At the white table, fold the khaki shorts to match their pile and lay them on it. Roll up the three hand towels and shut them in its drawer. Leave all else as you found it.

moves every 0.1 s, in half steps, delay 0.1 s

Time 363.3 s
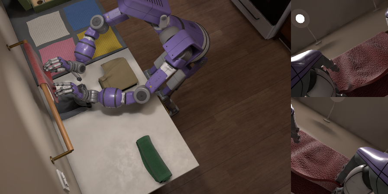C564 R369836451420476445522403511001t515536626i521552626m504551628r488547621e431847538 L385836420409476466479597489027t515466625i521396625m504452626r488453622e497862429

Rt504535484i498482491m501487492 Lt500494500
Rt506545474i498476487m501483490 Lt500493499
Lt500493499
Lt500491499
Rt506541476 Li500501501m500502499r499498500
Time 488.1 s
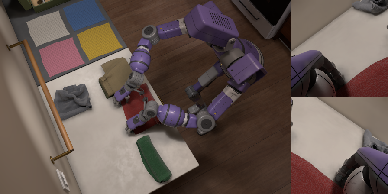C564 R466901433502600497409500458027t515524624i521566625m504566625r487566621e509846517 L483901396499600503591500542025t515474625i521434625m504435625r488433622e579861389

Rt500505500i500495500m500495500r500495500 Lt500494500i500505500m500505500r500505500
Rt500505500i500495500m500495500r500495500 L498504501t500494500i500506500m500505500r500505500
R498504501t500506500i500495500m500495500r500495500 L500506500t500494499i500506500m500505500r500505500
R498506501t500506500i500495500m500495500r500495500 L500506500t500493499i500506500m500505500r500505500
Rt500506500i500494500m500495500r500495500 Li500506500m500505500r500505500
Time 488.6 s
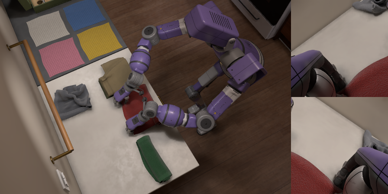C564 R466901432502600497409500458014t515529625i521558626m504558625r487558622e509846517 L483901395499600503591500542010t515468625i521443626m504442625r488441622e579861389

Rt500507500i500494500m500495500r500495500 Lt500495500i500506500m500505500r500505500
R498508501t500508500i500494500m500495500r500495500 L499508498t500495500i500507499m500505500r500505500
Rt500508499i500494499m500494500r500495500 Lt500494500i500508498m500505500r500505500
Rt500503499i500494498m500493499r500495500 L500508500t500497499m500506500r500505500
R498508501t500506499i500496499m500497499r500495500 Lt501489496i499508497m500503498r500505500
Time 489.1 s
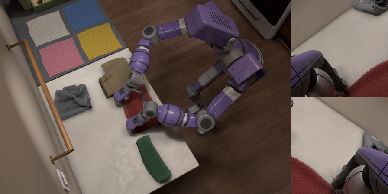C564 R466900432501600496409500458004t515534626i521552626m504553627r487551622e509846517 L483900395498600503591500542002t515465626i522448626m504449626r488449622e579861389

Rt502522493i499489496m501494496 Lt503472489i497517493m501507496
R501508502t504537484i498481491m501490494 Lt505458479i496525487m501511493
Rt506546474i497474486m501486491 Lt506456476i494527486m501513493
Rt506544475 Li493524487
R498506501m500486492 Lt507458476i495526486
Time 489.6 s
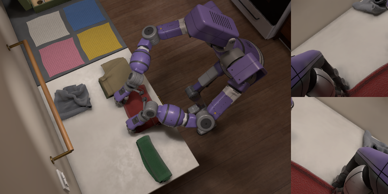C564 R466901432501600496409500458000t515537625i521551626m506553626r487547622e509846517 L482901396498600503591500542000t514462625i523450626m505450625r488453622e579861389

Lt507458476
hold
hold
R496504498499500503500 L500504493500498500500
R493500493 L499502488499496503500
R489498488499498506500 L499498484496496505500
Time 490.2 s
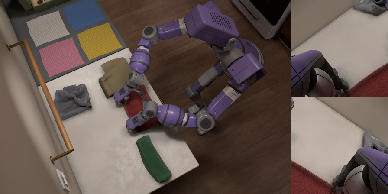C564 R466900431500600496409499458000t515537625i521551626m509552626r487547622e509846516 L482901395498600503591501542000t515462625i522449626m508449626r488453622e580861389

R486496483498496508500 L497494481494496506500i495527485
R484496480497494509500 L494496480496494508500
R481496479496494508500 L491498480496494508500
R479498480496496508500 L488498479496494508500
R479500483496496508500 L487498480496494508500
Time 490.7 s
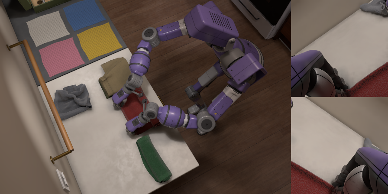C564 R462900426494600493412492454000t515537625i521551626m509552626r487547622e509846512 L480900391492600499588508546000t515462625i523449626m508449626r488453622e580861388

R480500485497496507500 L488500482497496507500
R482500488499496506500 L488500486496496505500
R486500490498498504500 L491498489
R489500495 L493498493499498503500
L497500495499500503500
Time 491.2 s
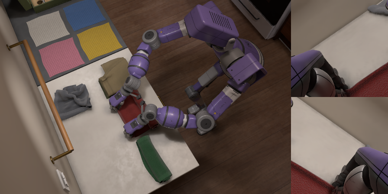C564 R457900422490599491414487452000t515537625i521551626m509552626r487547622e510847509 L477900387488599497586513549000t515462625i523449626m508449626r488453622e579861389

hold
hold
hold
R502494503499500503500 L504494499498500501500
R508486504498502504500 L510486501
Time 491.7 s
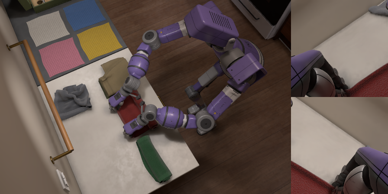C564 R458899422489599490414485452000t515537625i521551626m509552626r487547622e510847510 L477899387486599496586514549000t515462625i523449626m508449626r488453622e580861389

R514478507498502504500 L515478504498500504500
R521474510499502506500 L521472505497502507500
R524470510497502507500e495490528 L524470508496502505500
R527468511496502505500 L526468509496502505500
R526468514496500505500 L525468512496500505500
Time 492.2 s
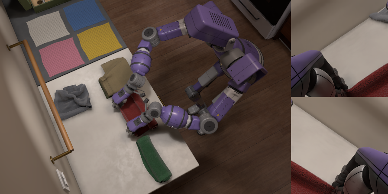C564 R463892424484598488414480454000t515537625i521551626m509552626r487547622e509845516 L482892389481598494586519547000t515462625i523449626m508449626r488453622e585862385

R527470515497500507500 L528470513497500507500
R528470517499500506500 L529470514497500507500
R530470516498500504500 L529470514498500504500e518496483
R530472516498500504500 L529470514498500504500
R528476517496500505500 L530474516498500504500
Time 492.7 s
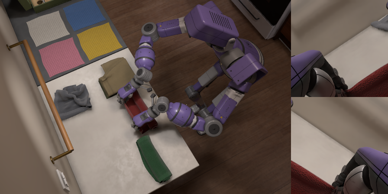C564 R471883429479597485415474454000t515537625i521551626m509552626r487547622e508844523 L490883393476597491585526547000t515462625i523449626m508449626r488453622e590863381

R531480518497500507500 L533480517496500505500
R534482518497500507500e500494522 L536482517496500505500
R537484519497500507500 L537486519497500507500
R538488520497500507500 L538488520496500508500
R538494520497500507500 L538490520496500508500
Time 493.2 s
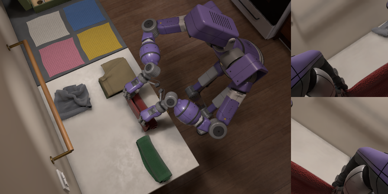C564 R480879433473595482417468455000t515537625i521551626m509552626r487547622e508844529 L499879398470595488583532546000t515462625i523449626m508449626r488453622e597865379

R538494520496500508500 L539494519496500508500
R538500520496500508500 L539502519496500508500
R538508520496500508500e505510518 L538508520496500508500e530510494
R537516519497500507500 L537516519494500506500
R537522519497500507500 L536520517496500505500
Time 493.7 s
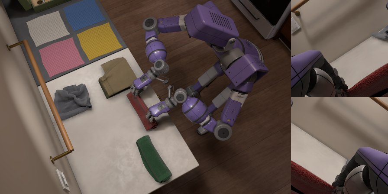C564 R490880438466592478419460457000t515537625i521551626m509552626r487547622e510847534 L509880403463592484580540544000t515462625i523449626m508449626r488453622e605868378

R534526518496500508500 L534524518497500507500
R530526516496500508500 L531526518496500508500
R527530515497500507500 L527530515496500508500
R525534512497500507500 L525534512497502507500
R522538512497500507500e511520509 L525536512497502507500
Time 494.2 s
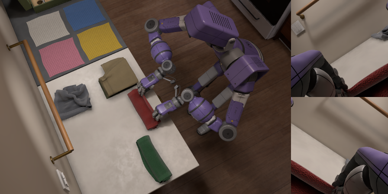C564 R498887442460588475422453458000t515537625i521551626m509553626r487547622e514854538 L517887407457588481578547542000t515462625i523449626m508449626r488453622e614873379

R523538513496500508500 L522538512496500508500
R521538513494500509500 L521540510494498509500e530514509
R521540513495500511500 L522540512492500510500
R519530511493500512500 L521530510493500512500
R519518511493500512500 L521518510493500512500
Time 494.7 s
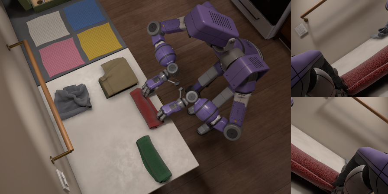C564 R503896445452583470427444461000t515537625i521551626m509553626r487547622e518861540 L522896410450583476573556540000t515462625i523449626m508449626r488453622e623877382

R517512510495500511500 L518510509495500511500
R514506507496500508500 L513506508496500508500
L507504503496500505500
R503500501499500503500
L500500500
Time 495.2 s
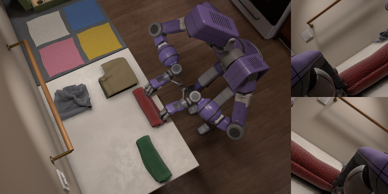C564 R506898446447579468431438463000t515537625i521551626m509553626r487547622e520864541 L525898411445579473569561538000t515462625i523449626m508449626r488453622e626879383

hold
hold
hold
L502500499
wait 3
R505498504501500497500t504536482i498479490m496489494r499505501 L505496504502500499500t504464482i496521490m497510494r499495501
R509494506504500495500t501507498i500507501m496507500r498523504 L509490506504500495500t501494499i499494501m497491501r497477504
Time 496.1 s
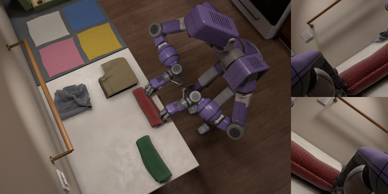C564 R506898446447579468431438463000t515537625i521551626m509553626r487547622e521864541 L525898411445579474569561538000t515462625i523449626m508449626r488453622e627879383

R506490506504500492500t500469502i501532503m498534502r499546502 L508486504504500492500t500533502i501462502m497462502r498459503
R502488503504500492500t501457500i500545500m498544500r500547499 L504484502504500492500t501546500i501452499m498454500r500453498
R500488500506500491500t500455498i499539498m498536499r502531496e488484496 L500486500506500491500t500547498i498458497m498462498
R499486498505500489500t500476497i499523496m498520497r502513497 L498486501506500491500t500523497i498481497m499481497r502484496
R501490497507500488500t500483496i500509498r501505498 L498488501507500488500
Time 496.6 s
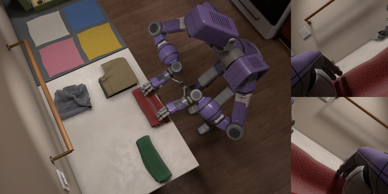C564 R508895447454584472426447460087t515496625i521599626m504599626r487600622e518860541 L527894412451584478574553541094t515508624i521398625m504400626r487400622e624878382

R499490498507500488500t500491498m500503499 L498488501507500488500m500498499r501498500
R499488498507500488500t499500500 L499488498507500488500
R497488499505500489500t500503501 L499490498507500488500i500499500
R497488499505500489500t500503501 L496488498505500489500
R496488498507500488500 L496488498505500489500e477488491
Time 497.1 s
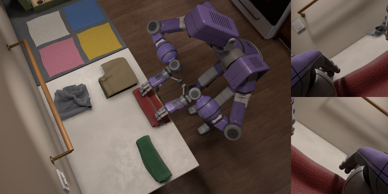C564 R507892447463590476421456457096t515491624i521602625m504602625r487602621e516857540 L527891412460590483579544543095t515509624i521399626m504398625r488398622e620876381

R495488496507500488500 L493488497507500488500
R492488496505500489500 L491488494507500488500
R487488494505500489500 L487488492507500488500
R486490493507500488500 L487490492505502489500
R486490493507502488500 L484490491505502489500
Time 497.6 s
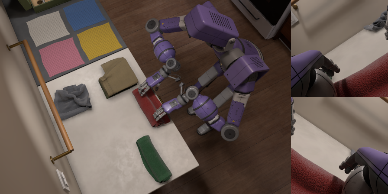C564 R506889446472594481417467455095t515491624i521602625m504602625r487602621e514854538 L525888411470594488583533545095t515509624i521398626m504398625r488398622e614873379

R483488492507502488500 L482488488507500488500
R480488492505502489500e488478489 L481488489507500488500
R480490492505500489500 L481490489505502489500
R483490492506500491500 L482492488504502492500
R486492493504500492500 L484492491504500492500
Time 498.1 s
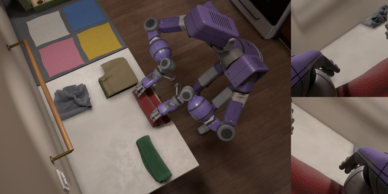C564 R501887445482598487414478455095t515491624i521602625m504602625r487602621e511849535 L520886409479598493586521546095t515509624i521398626m504398625r488398622e607870378

R489494495 L488494493504500495500
R491496497501502497500 L492496496502500496500
R496498498501502497500
hold
hold
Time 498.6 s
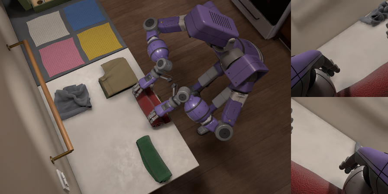C564 R499885444486598489412483455095t515491624i521602625m504602625r487602621e511848534 L518885407483598495587517546095t515509624i521398626m504398625r488398622e605869379

R496502501502498496500 L497504499502500496500
R492506498504498492500 L492508498504500492500
R488510496507500488500 L486512497507500488500
R486516497509500484500 L486518497509502484500
R488522496509500482500 L489526495509500482500
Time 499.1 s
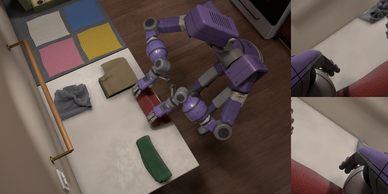C564 R497888443495600494412492454095t515491624i521602625m504602625r487602621e510847533 L516887407492600500588507546095t515509624i521398626m504398625r488398622e601869380

R491528497508500483500 L491532497509500482500
R494534499508500487500 L494536499507500486500
R497538499506500491500 L496538498506500491500e499502503
R499534498 L500534500
R500528500 L500526500
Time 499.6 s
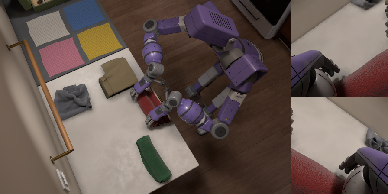C564 R496896443506600499411505454095t515491624i521602625m504602625r487602621e511850531 L515896407503600506588495546095t515509624i521398626m504398625r488398622e600869381

R501520502500500500500 L500520500
R500514500 L500514500
R499506498
L500502500499500498500
hold
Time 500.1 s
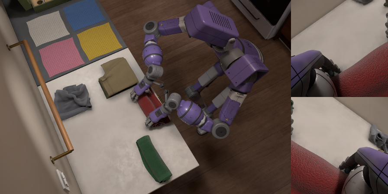C564 R496900443506600500412505454095t515491624i521602625m504602625r487602621e511851531 L515900407503600506588495546095t515509624i521398626m504398625r488398622e601871382

L500500500
Rt500503500i500499500m500497500r500496500 Lt500497500i500502500m500504500r500502500
Rt500508500i500493500m500491500r500491500 Lt500491500i500507500m500509500r500507500
Rt500512500i500489500m500488500r500487500 Lt500488500i500511499m500513500r500511500
Rt500511500i500489500m500488500r500487500 Lt500489500i500510500m500513501r500511500
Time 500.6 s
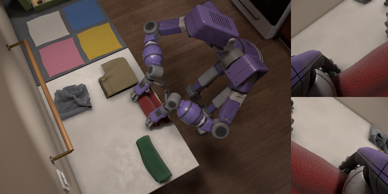C564 R496900443506600500411505454079t515499625i521595626m504593625r487594621e511851531 L515900407503600506588494546079t515500624i521406626m504406625r488404622e601871382

Rt500511500i500490500m500488500r500487500 Lt500488500i500511500m500512501r500511500
Rt500512500i500489500m500488500r500488500 Lt500487500i500512500m500512500r500511500
Rt500512500i500490500m500488500r500488500 Lt500488500i500511500m500512500r500511500
Rt500510500i500489500m500489500r500495500 Lt500490500i500511500m500511500r500512500
Rt500509500i500490500m500495500r500495500 Lt500492500i500505500m500505500r500505500
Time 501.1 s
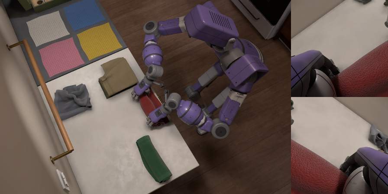C564 R496900443506600500411505454048t515515625i521580626m504577625r487576621e511851531 L515900407503600506588495546047t515484625i521422626m504423626r488420622e601871382

Rt500503500i500494500m500496500r500496500 Lt500498500i500506500m500504500r500505500
Rt500503500i500497500 Lt500497500r500504500
Rt500502499i500497499r500494500 Lt500498499i500502499m500502499r500507500
Rt500508499i500494499m500497500r500494500 Lt500492499i500504499m500503499r500507500
Rt500509498i500493499m500497499r500494500 Lt500490498i500505499m500504499r500506500
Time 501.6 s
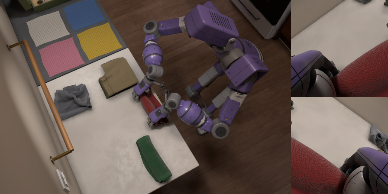C564 R496900443506600500411505454035t515521624i521571625m504571625r487568621e511851531 L515900407503600506588495546035t516479624i521429625m504429625r488431622e601870382

Rm500497499
Rt500505499m500497499r500497500 Lm500503500r500503500
Rt500502500m500498500 Lt499498500
Rt500500501i500499500r500498500 Lt499500500r500502500
Rr500498500 Lt499501500i500501500r500502499
Lt499501500
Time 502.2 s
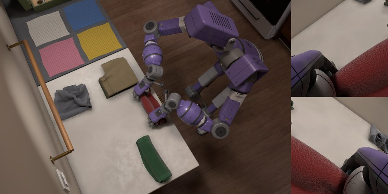C564 R496899443506600499411505454029t515524624i521568625m504568625r487564622e511851531 L515900407503600506588495546026t516474623i521432625m504433625r488436622e601870382

Ri500498500r500498500 Lt499501500
Li500500501r500501500
Rt500501500 Lt499501501
hold
Rr500499500 Lr500501500
Li500501499m500501500
Lt500498500r500501500
Lr500501500
Li500501500
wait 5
R500490500499500503500 L500488500499500503500
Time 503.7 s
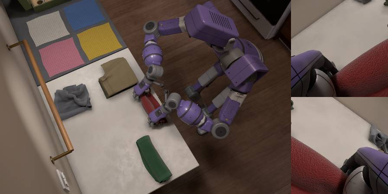C564 R496899443506600500411505454029t515523625i521568626m504568625r487562622e511851531 L515900407503600506588494546027t516476625i521432625m504434625r488438621e601870382

R502476499497500507500e495486503 L501474497497500507500
R501460494494500509500 L501462494495500511500r500501500
R503454491493500512500m500499501r500499500 L503456491493500512500m500501500
R504458488493500514500 L503458486493500514500i500501500
R505466482492500513500i500499500m500499500 L505464482493500514500
